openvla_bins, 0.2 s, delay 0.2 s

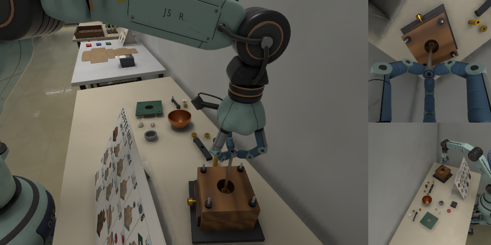R 110 74 429, 0 82 58, 82 -34 47, 17, tips 0 -18 131, 14 8 131, -14 8 131. Base. Camera 1303, -1 -82 -57

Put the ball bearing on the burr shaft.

128 128 128 128 128 128 47 128 128 128 130 129 128 126 129 128 128 128 128
